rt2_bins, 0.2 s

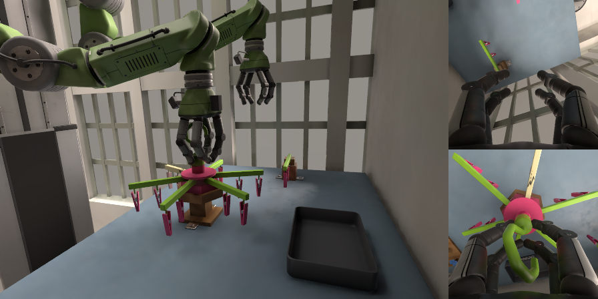R 478 150 147, 0 0 -100, -1 100 0, 23, tips 19 -20 146, 18 19 146, -18 7 142, -18 -7 142. L 431 478 258, 0 0 -100, -98 17 0, 45, tips 18 31 147, 18 -30 146, -18 -30 146, -18 30 146. Base. Camera 837 -264 283, -57 79 -21, 81 58 -5

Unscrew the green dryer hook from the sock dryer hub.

0 126 134 128 127 129 215 239 128 128 128 128 128 128 128 128 128 128 128 128 128 128 128 128 128 128 164 128 128 128 128 128 128 128 128 128 128 128 128 128 128 128
